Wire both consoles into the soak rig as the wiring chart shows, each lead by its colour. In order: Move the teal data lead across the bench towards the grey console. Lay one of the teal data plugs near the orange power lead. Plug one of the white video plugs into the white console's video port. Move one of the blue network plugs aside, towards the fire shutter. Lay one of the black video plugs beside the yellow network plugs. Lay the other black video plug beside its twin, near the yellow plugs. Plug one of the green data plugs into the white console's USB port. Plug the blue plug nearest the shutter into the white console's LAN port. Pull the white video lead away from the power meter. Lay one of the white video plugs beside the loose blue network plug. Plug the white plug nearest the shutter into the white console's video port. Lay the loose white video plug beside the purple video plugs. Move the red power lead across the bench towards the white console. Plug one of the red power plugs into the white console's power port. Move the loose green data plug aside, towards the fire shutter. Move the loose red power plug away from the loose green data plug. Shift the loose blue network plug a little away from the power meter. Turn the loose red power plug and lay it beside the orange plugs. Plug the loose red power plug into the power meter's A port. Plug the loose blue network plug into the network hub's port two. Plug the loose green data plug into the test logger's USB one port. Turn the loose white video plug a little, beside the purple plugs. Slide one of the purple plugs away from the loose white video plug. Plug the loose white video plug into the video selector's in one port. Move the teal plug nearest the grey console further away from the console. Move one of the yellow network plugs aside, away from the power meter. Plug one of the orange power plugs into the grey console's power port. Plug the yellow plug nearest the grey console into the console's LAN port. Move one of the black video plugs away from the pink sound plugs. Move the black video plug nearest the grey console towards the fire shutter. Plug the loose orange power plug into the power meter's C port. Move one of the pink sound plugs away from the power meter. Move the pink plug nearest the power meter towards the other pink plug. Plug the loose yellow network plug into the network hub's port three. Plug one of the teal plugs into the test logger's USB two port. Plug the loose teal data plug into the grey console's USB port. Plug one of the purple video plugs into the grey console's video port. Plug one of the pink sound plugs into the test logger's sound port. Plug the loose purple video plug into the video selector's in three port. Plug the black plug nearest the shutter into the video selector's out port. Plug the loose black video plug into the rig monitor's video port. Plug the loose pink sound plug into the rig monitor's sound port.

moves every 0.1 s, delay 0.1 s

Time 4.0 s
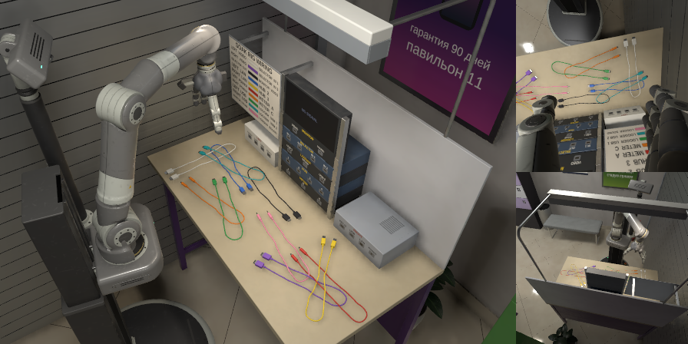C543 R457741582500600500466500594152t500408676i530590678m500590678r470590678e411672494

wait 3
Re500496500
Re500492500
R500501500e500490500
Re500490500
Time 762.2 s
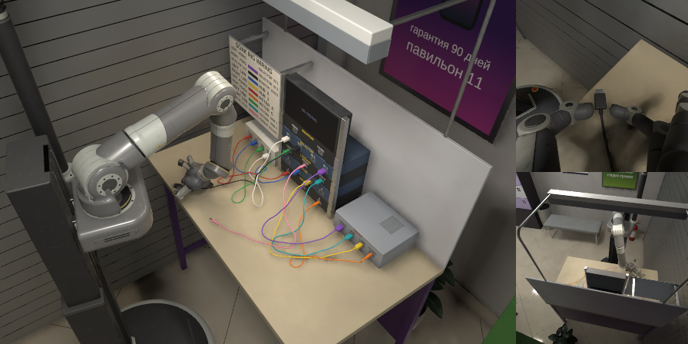C543 R419832583436569534535487593023t500475657i530625657m500522660r470623658e467688534

hold
Rt500499502
hold
Rt500503502m500496500
R501502501501500500500t500504501m500495500
Rm500495500
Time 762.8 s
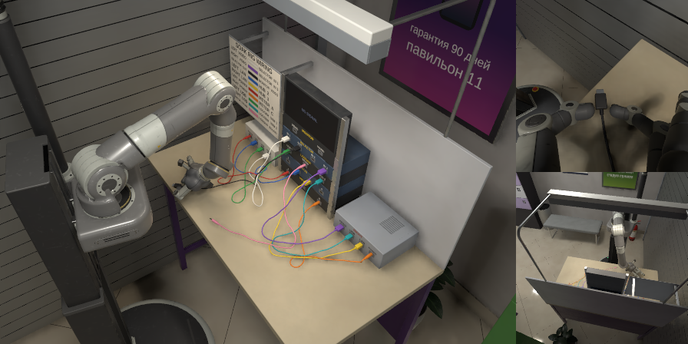C543 R419832582436569533535487593022t500477657i530625657m500522660r470623658e466688534

R501501502t500503501m500495500
Rt500502501m500495500
Rt500498500m500499499r500501499
Rt500500499i500497502m500497498r500499501
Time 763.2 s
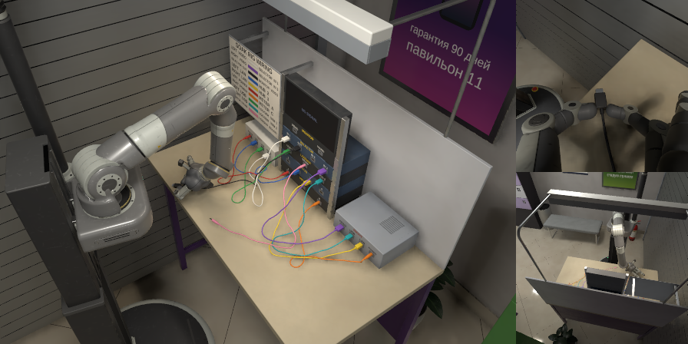C543 R419832582436569534535487593013t500480658i530625657m500516660r470623658e467688534

Rt500501499i500494505m500496498r500496504
R500500500t500503499i500493506m500495498r500495504
R500499499i500492506m500494498r500495504
R500496500t500505499i500492506m500493497r500494504
R500492500t500505498i500493505m500492496r500493505
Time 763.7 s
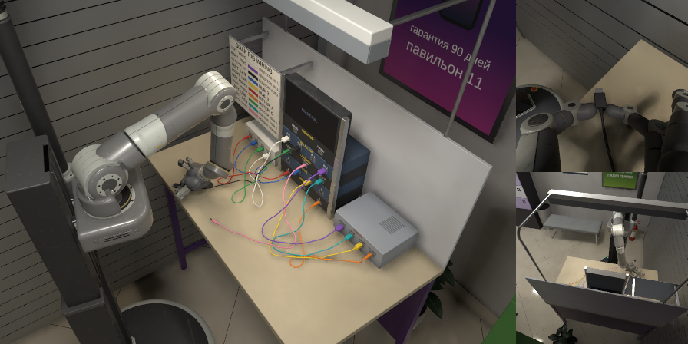C543 R419832583436569534535486593013t500479657i530617663m500516660r470620661e467688533

R501484500501500504500t500506498i500493505m500491496r500492506
R503477500503500508500t500505498i500492505m500493497r500492505
R505476501504500511500i500493504r500492505
R504480501505500514500i500494504m500492496r500492505
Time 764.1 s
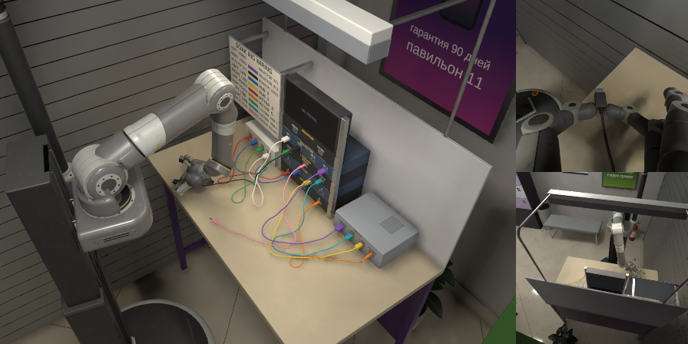C543 R420825583433565536536486592013t500480658i530608670m500516661r470610668e468685531

R503483501506500517500t500506497i500494503m500490495r500492505e520522480
R504483500507500518500m500489494r500492504
R507476500507500517500t500507496m500488493
R508468501506500516500t500508496i500496502m500487493r500496502
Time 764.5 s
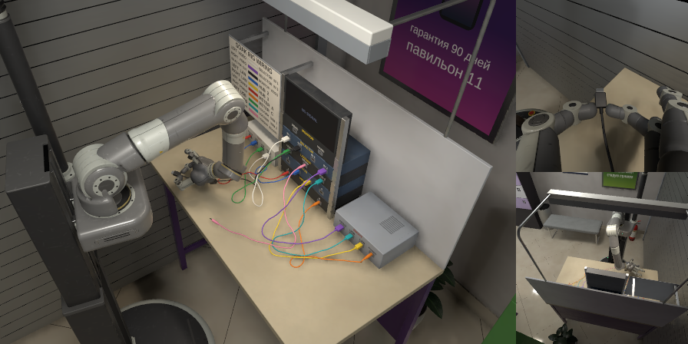C543 R421816583420545540539487591012t500480658i530600674m500516661r470600674e475691523

R510459503504502511500i500496502r500497501
R514453503502504506500r500497501
R517451503501508503500i500498501e501463474
R520453503500513501500e499461469
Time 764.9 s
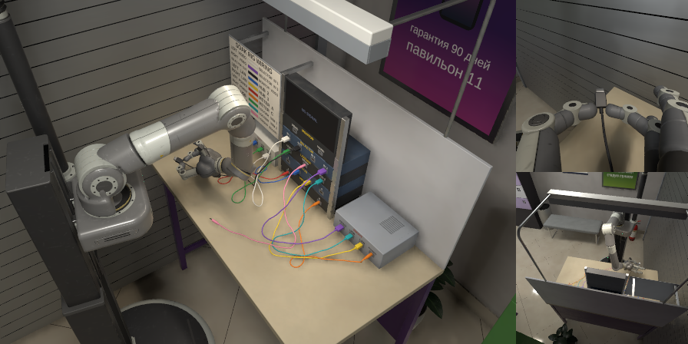C543 R426798584416529545543488589012t500480658i530596676m500516661r470595676e477687515

R525457502500516501500
R528463502501517501500
R530470503501518501500
R533476503500519501500
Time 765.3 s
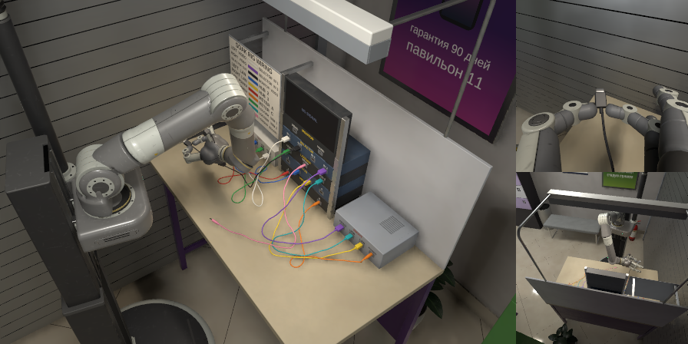C543 R437779586428529563563488577012t500480658i530595676m500516661r470594676e476670501

R535482503500518501500
R535486503501518501500
R534489502500519501500
R532489501500519500500
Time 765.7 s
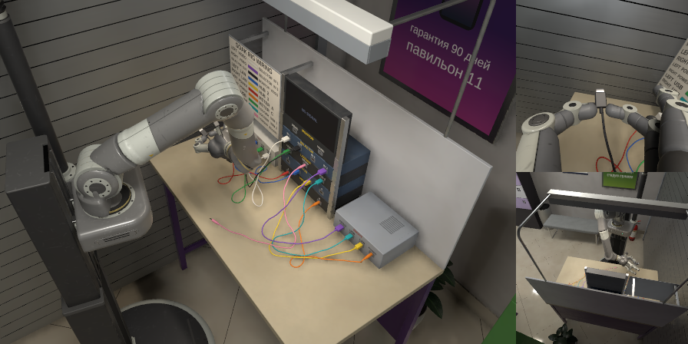C543 R452770588448528581582489557012t500480658i530595676m500516661r470595676e474662491

R529489501500518500500
R527490501500518500500t500507496i500499500m500488493
R525491500500519500500t500505498m500492496r500499500
R522492499500519500500t500506497m500490495
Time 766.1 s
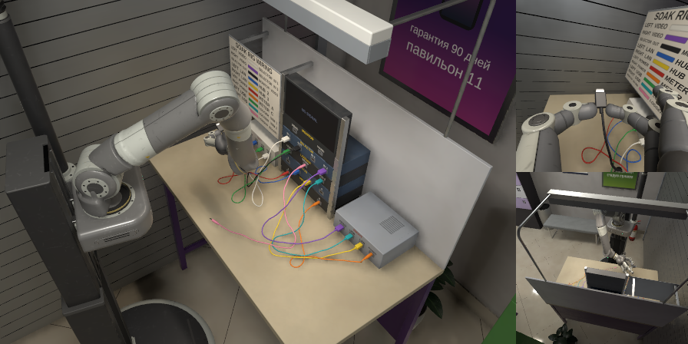C543 R466766589472529592594490532012t500480658i530595677m500516661r470595676e472657483

R520493499500519500500m500489494
R518494499500519500500t500507496m500488493r500501500
R517494498500518500500t500508496m500487493
R515494497500518500500
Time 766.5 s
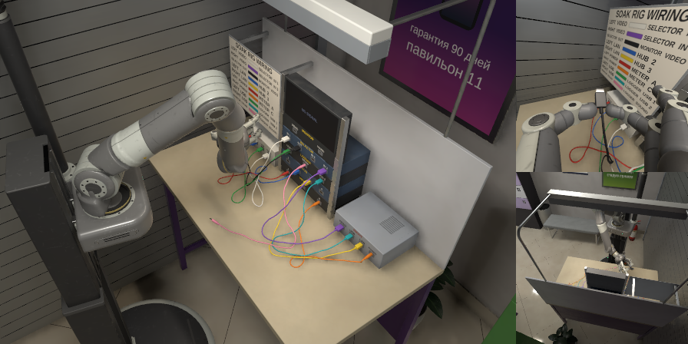C543 R477763588499529596599490504012t500480658i530594677m500516661r470594676e470654479

R514495496500519500500
R513496496500519500500
R513496495500519500500
R512496495500518500500e496495511
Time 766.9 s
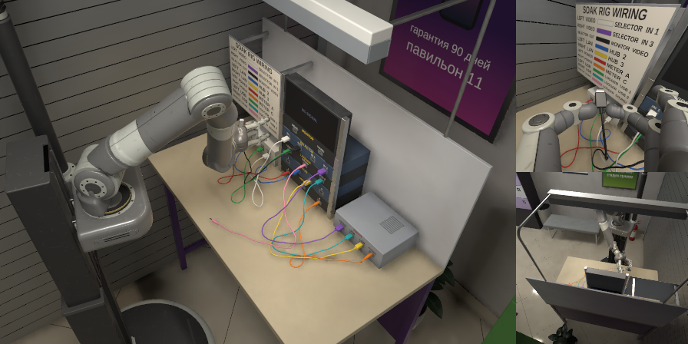C543 R484761586526530592597490476012t500480658i530594677m500516661r470595676e468651479

R512496494499518501500e493493514
R512496493497519502500
R510496493496518502500
R510496492495517503500
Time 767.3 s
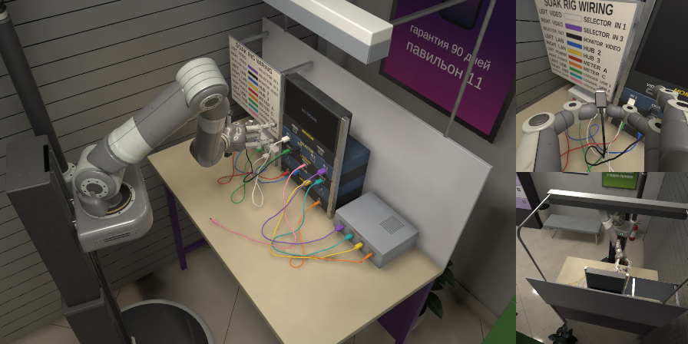C543 R490759583549533581587491451012t500480658i530594677m500516661r470595676e465648484

R510496492494517504500
R510497492494518505500
R511498493494518505500
R513498495495517505500
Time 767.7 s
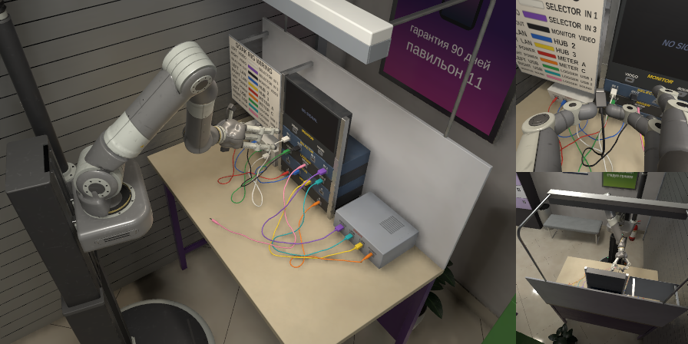C543 R495758578566543562572491431012t500480658i530594677m500516661r470595676e457641490

R516500497495517506500
R518502499495516507500
R523503503494514509500
R529505505493512511500
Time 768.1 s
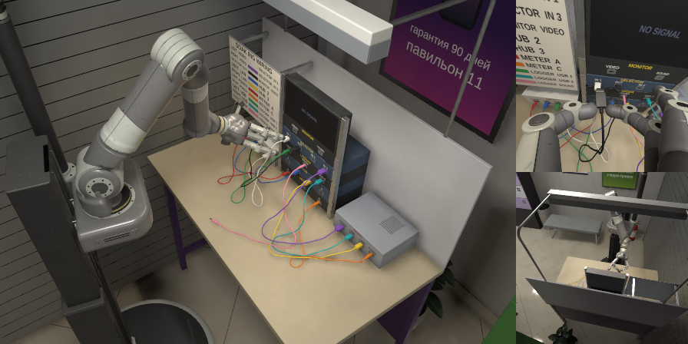C543 R502759576574553541553492416012t500480658i530594677m500516661r470595676e451637497

R534508508492507513500
R535510510493502513500e509508504
R530509511496500508500e514512503
R524508509
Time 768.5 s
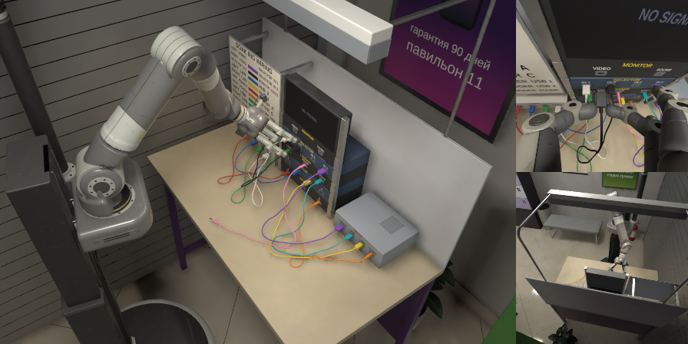C543 R516763579567570526545491411012t500480658i530594677m500516661r470595676e451639500

R512505505500500501500
R503501501
Rt500507496m500489494
Rt500505497m500493496r500499500
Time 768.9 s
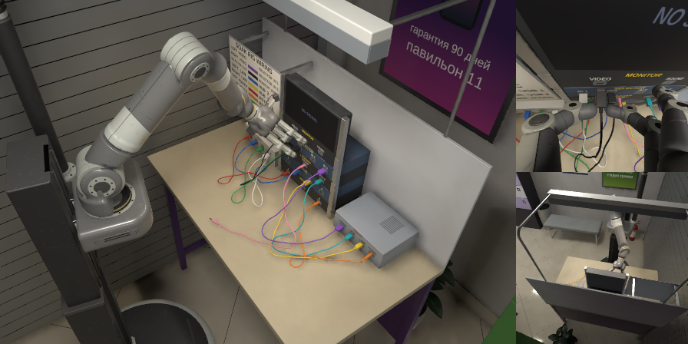C543 R523765582565572525545491411012t500480658i530594677m500516661r470595676e455642501

Rt500504497m500494497
R501498500499498503500
R502496500498496507500r500501500
R503496501499496506500t500505497m500492496
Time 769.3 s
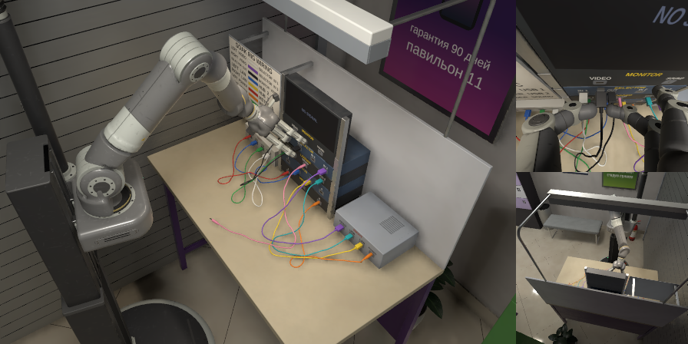C543 R522765581563573526546492412012t500480658i530594677m500516661r470593676e455642501

R503498502t500504498m500493497
R503500503500500501500
R503500503
R503500502
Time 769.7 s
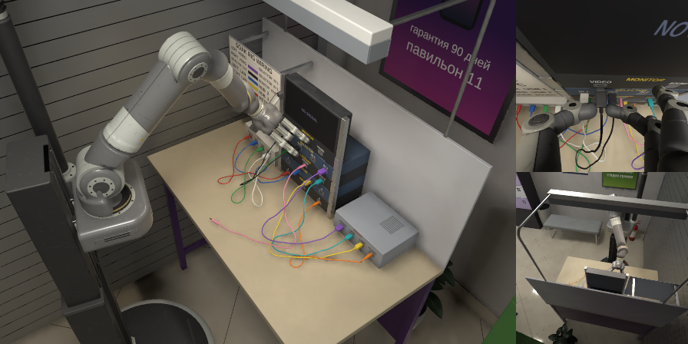C543 R524764582558577527549493413012t500480658i530594677m500516661r470595676e454641500

R503500501
R502500501
hold
Ri500501500m500492496
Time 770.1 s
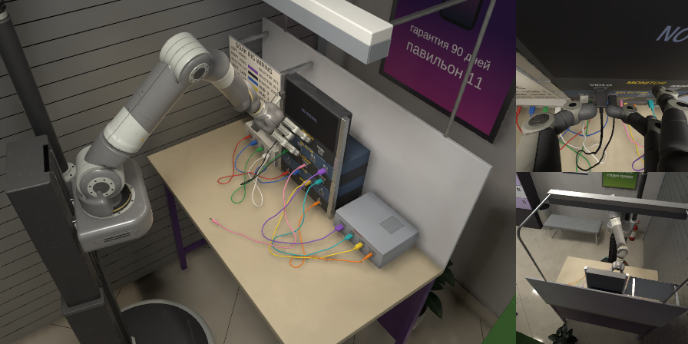C543 R525764583558577527549494413012t500480658i530594677m500516661r470595676e455642500

Rm500493496
Rt500505497m500491495
R500500500502500496500t500508496i500501499m500486493r500501499
R500501500503501492500t500510494m500483490
R500501500504502491500i500499500
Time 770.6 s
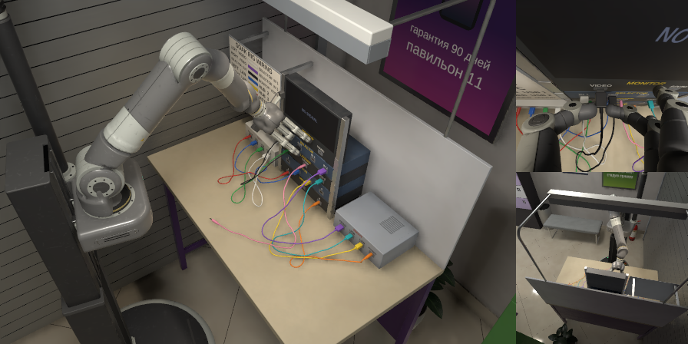C543 R525764583560575528549493413012t500480658i530595676m500516661r470595676e455642500

R500501500505501490500t500507497i500498501m500489494r500498501
R500501499507501488500t500505497m500491495r500498501
R500501499508501486500i500499500r500499501
R500501500509500486500t500506497m500489494
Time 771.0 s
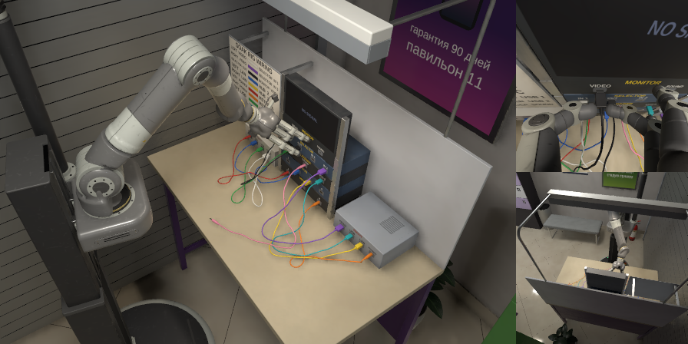C543 R525764583571563532546493412012t500480658i530594677m500516661r470594676e458645501

R500502500509500486500t500508496i500501500m500487492
R501503500509500485500t500509495m500485491
R501503500509500486500t500510495m500483490e522529504
R502502501507500490500t500511494m500481489
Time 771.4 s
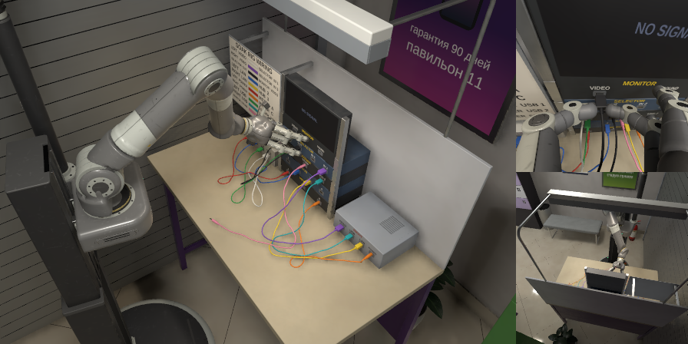C543 R525764583582542539545495411012t500480658i530595676m500516661r470594676e465653502

R504500501t500512493m500481488
R505500502
R506500503
R508501503
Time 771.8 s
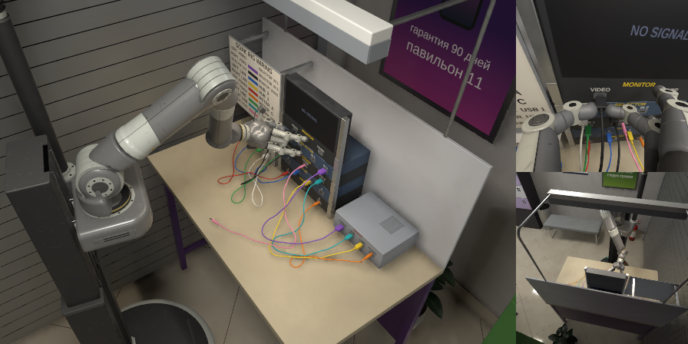C543 R525764583585532541545497411012t500480658i530595677m500516660r470594677e469659502

R508501503
R509501503
R510501503
R510501503
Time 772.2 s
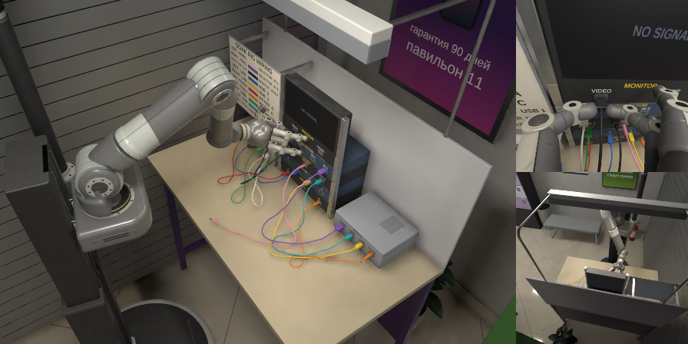C543 R525764584585532542545497411012t500480658i530595677m500516659r470594677e469659503

hold
Rm500481491
hold
hold
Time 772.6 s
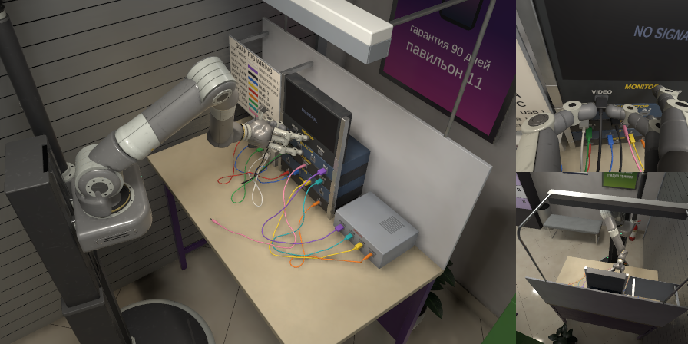C543 R526764585585532542545497411013t500480657i530595677m500516659r470594677e469659503

R507501499
R505502497500500500500
hold
R505502499499500500500
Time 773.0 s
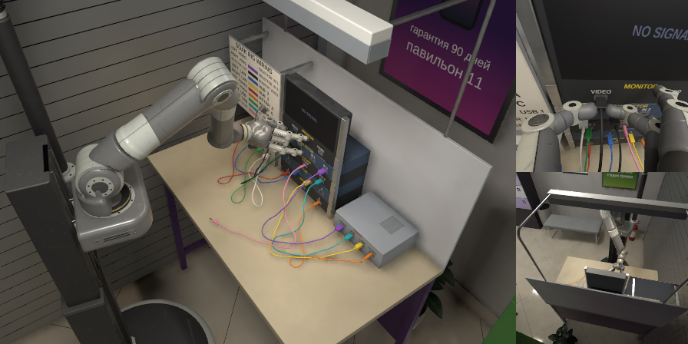C543 R526765584585532542545497411012t500480657i530595677m500516660r470594677e470659502

R505502500
R506502501
R507501502
R507501502
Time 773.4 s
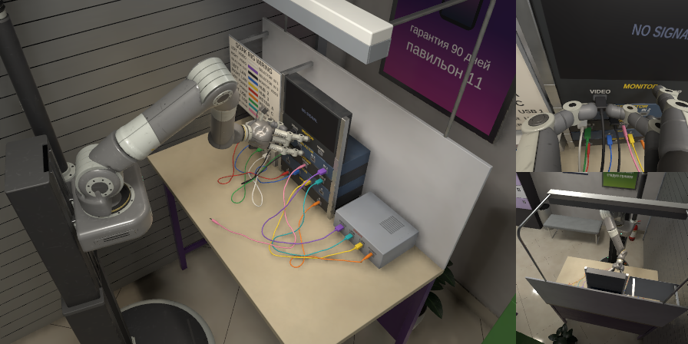C543 R527765584585532543546497411012t500480657i530595677m500516660r470594677e470659502

R507501502
R508501503
hold
hold
R506501502t500507496m500488494
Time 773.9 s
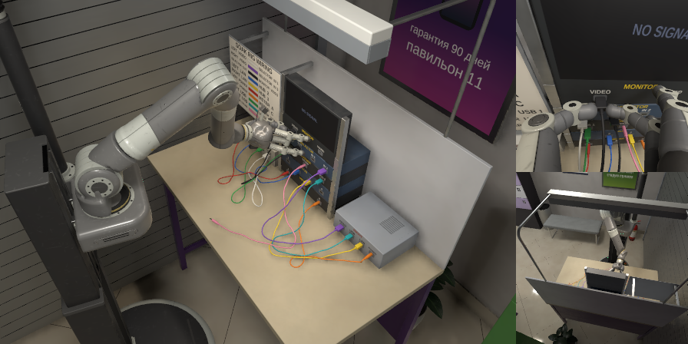C543 R527765584585532542546497411013t500480657i530595677m500516660r470594677e470659502

R504500501t500501499m500497499
R501500500t500499500m500501500
R498499498t500497500m500503500
R496497497t500497500m500504500
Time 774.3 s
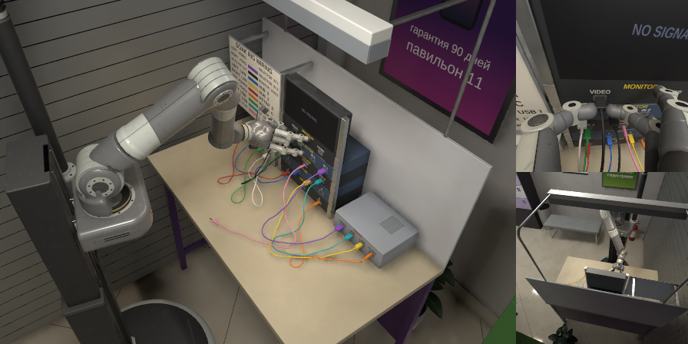C543 R527765584585532542545497411013t500480657i530595677m500516660r470594677e470659502

R493494495t500498500i500510495m500504500r500510495
R488487492i500517491r500517491
R484483488500498500500t500500501i500523486r500517490
R482485485499493501500r500516489
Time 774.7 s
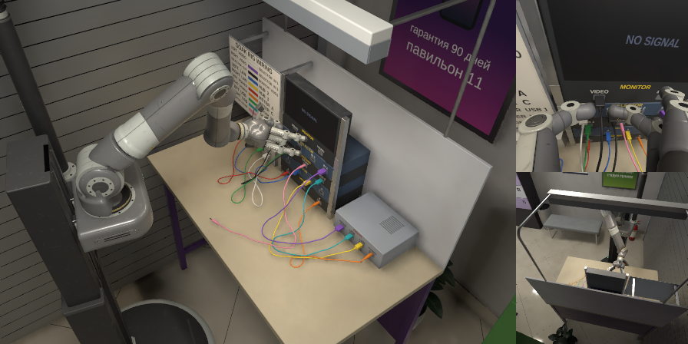C543 R522760582585532543546497411020t500477657i530607670m500520660r470606670e467655501

R482492483497487503500i500510492r500514489
R483499484497483503500i500506494r500511492
R484505485497482503500i500505496r500507495
R484511485496482503500i500503497
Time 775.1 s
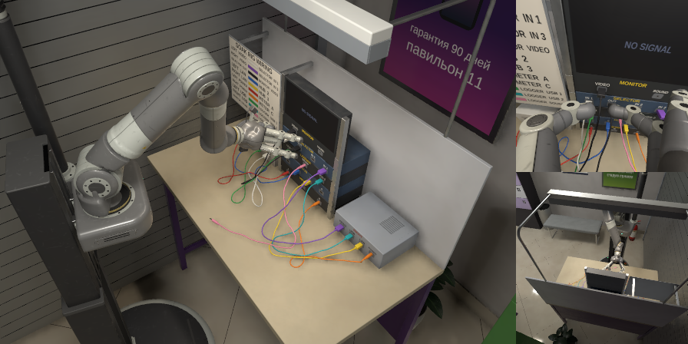C543 R514758575574536557563495422020t500477658i530618663m500521660r470623658e462646491

R484515484496482503500i500503497
R484516484496482503500i500505496
R484516484496482502500i500503497r500501499
R484516485495481502500
